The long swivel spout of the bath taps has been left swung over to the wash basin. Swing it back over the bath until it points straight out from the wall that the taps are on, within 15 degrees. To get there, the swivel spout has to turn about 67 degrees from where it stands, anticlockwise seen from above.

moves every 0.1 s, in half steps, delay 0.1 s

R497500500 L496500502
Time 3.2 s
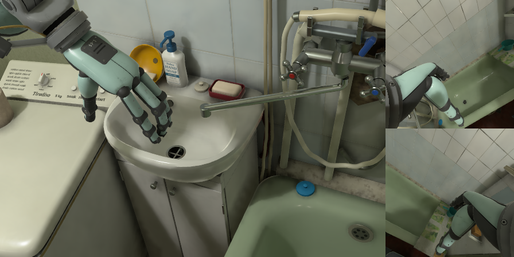C545 R413631270501600499589499455096t515488623i521606624m504606625r487607622e350563211 L460623380499600499410500543096t515512623i521394624m504394625r487393622e373605438

L499508514500494500500
L509522531499484502500
L517534552496474502500
L522546565495468504500
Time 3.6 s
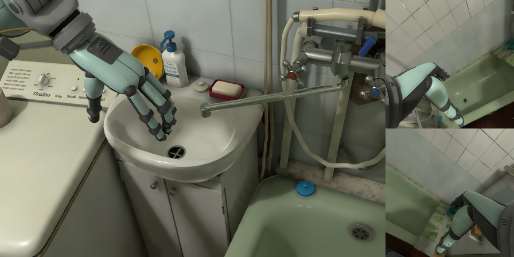C545 R413631269500600500589499455096t515488623i521606624m504606625r487607622e350563211 L461626384499600498407499537096t515512623i521394624m504394625r487393622e372604438

L525550575495462504500
L528550577496460505500
L530548581496460505500
L529546578495462504500
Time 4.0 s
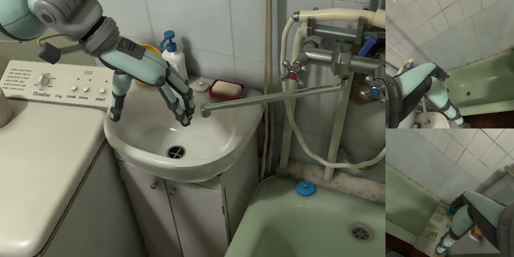C545 R413631270500600499589499455096t515488623i521606624m504606625r487607622e350563211 L467637399496600494401497510096t515512623i521394624m504394625r487393622e367602438

L528544580495460504500
L530544581496460505500
L529542583496460505500
L530542581495462504500
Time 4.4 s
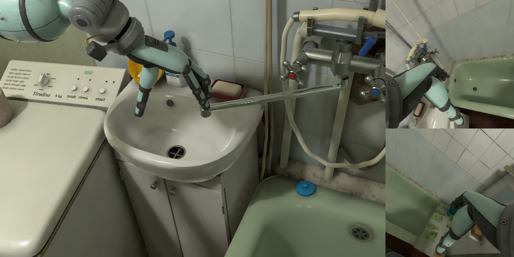C545 R413631270500600499589499455096t515488623i521606624m504606625r487607622e350563211 L474646415495599489402493482096t515512623i521394624m504394625r487393622e368601438

L530542581495462504500
L530542581496460505500
L530542581496460505500
L530544581496460505500
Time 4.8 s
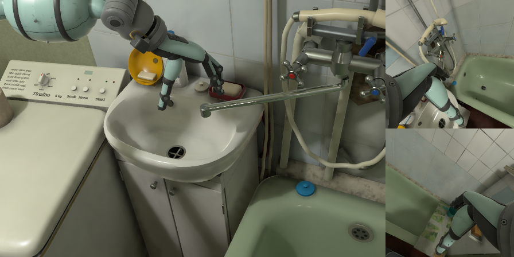C545 R413631270501600499589499455096t515488623i521606624m504606625r487607622e350563211 L481655432495599484411488455096t515512623i521394624m504394625r487393622e374603437

L528548577495460504500
L526552576496460502500
L524562569498462503500
L521572563496466505500
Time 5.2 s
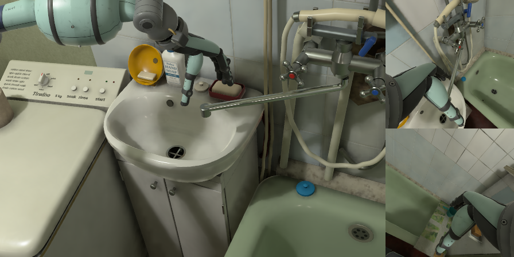C545 R413631270501600499589499455096t515488623i521606624m504606625r487607622e350563211 L488666448498598479428484432096t515512623i521394624m504394625r487393622e383608436

L515578548498472503500
L509576531499482502500
R496498502 L503564517500492500500
L499548509
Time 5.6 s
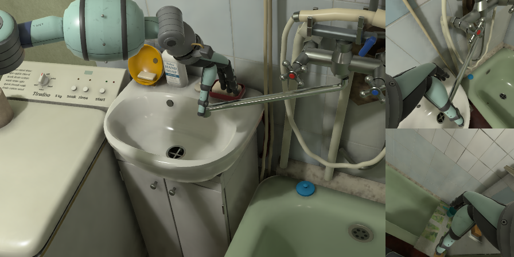C545 R413632270500600499589499455096t515488623i521606624m504606625r487607622e350563211 L491682457499597477441480421096t515512623i521394624m504394625r487393622e393615434

L496528502
L496510499
hold
hold
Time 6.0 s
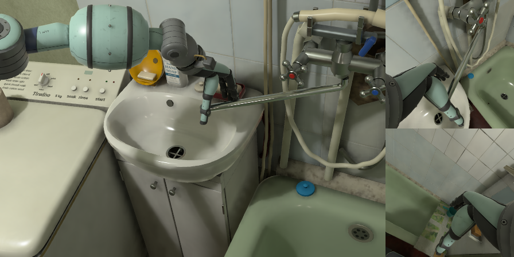C545 R413631270500600499589499455096t515488623i521606624m504606625r487607622e350563211 L491687457499597477442481421096t515512623i521394624m504394625r487393622e395617434

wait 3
L494498501
hold
L494498501
hold
hold
L495500486
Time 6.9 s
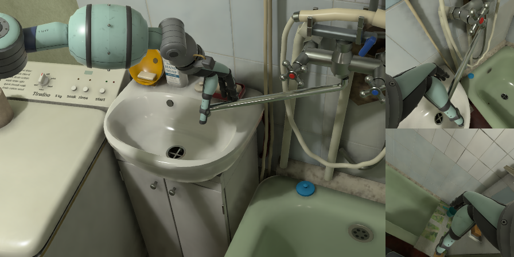C545 R413631270500600499589499455096t515488623i521606624m504606625r487607622e350563211 L491687457499597477442481421096t515512623i521394624m504394625r487393622e394617434

L496500472
L496500465
L496500465500498500500
L495500459498496499500
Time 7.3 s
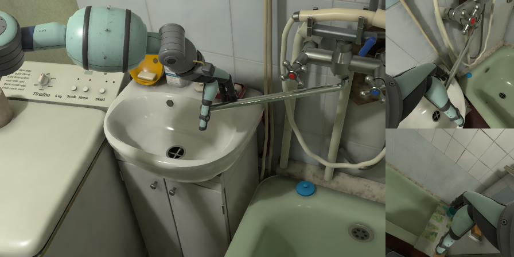C545 R413631269500600499589499455096t515488623i521606624m504606625r487607622e350563211 L491687452499597477442481421096t515512623i521394624m504394625r487393622e393616434

L495500452500494497500
L499500437500492497500
L504500424497492498500
L511500411495490496500
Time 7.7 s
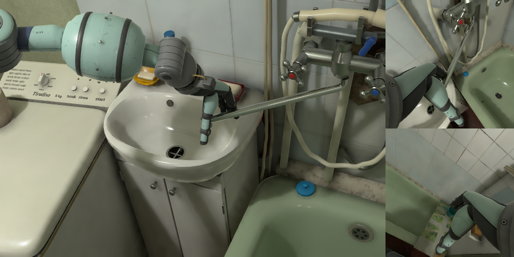C545 R413631270500600499589499455096t515488623i521606624m504606625r487607622e350563211 L491687440502597476446481418096t515512623i521394624m504394625r487393622e392614434

L517500409498490496500
L526500410498490496500
L531500414498490496500
L537500418496488495500i500501500
